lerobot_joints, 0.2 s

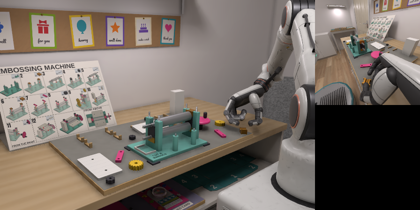R joints 51 49 77 -5 114 -131, 437 -291 42, -43 43 -79, 71 70 -1, 16, tips 25 40 155, 24 93 156, 9 62 105, -14 57 94, -30 55 84. Torso joints 518. Base. Camera -160 634 415, 75 -61 -27, -63 -78 2
{"j1.pos": 51.4, "j2.pos": 49.0, "j3.pos": 77.3, "j4.pos": -4.8, "j5.pos": 114.5, "j6.pos": -131.0, "grip.pos": 12, "thumb_x.pos": 24.5, "thumb_y.pos": 40.0, "thumb_z.pos": 154.5, "index_x.pos": 24.2, "index_y.pos": 93.4, "index_z.pos": 156.3, "middle_x.pos": 9.1, "middle_y.pos": 61.6, "middle_z.pos": 105.4, "ring_x.pos": -13.9, "ring_y.pos": 56.8, "ring_z.pos": 94.0, "little_x.pos": -30.5, "little_y.pos": 55.1, "little_z.pos": 84.4, "t1.pos": 517.7, "forward.pos": 0.0, "left.pos": 0.0, "turn_left.pos": 0.0}

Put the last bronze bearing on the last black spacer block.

{"j1.pos": 51.4, "j2.pos": 48.8, "j3.pos": 77.6, "j4.pos": -4.7, "j5.pos": 114.3, "j6.pos": -131.0, "grip.pos": 12, "thumb_x.pos": 24.4, "thumb_y.pos": 39.5, "thumb_z.pos": 154.5, "index_x.pos": 24.2, "index_y.pos": 93.1, "index_z.pos": 156.2, "middle_x.pos": 9.0, "middle_y.pos": 61.8, "middle_z.pos": 105.6, "ring_x.pos": -13.9, "ring_y.pos": 56.9, "ring_z.pos": 93.9, "little_x.pos": -29.8, "little_y.pos": 55.8, "little_z.pos": 83.6, "t1.pos": 517.8, "forward.pos": 0.0, "left.pos": 0.2, "turn_left.pos": 0.0}
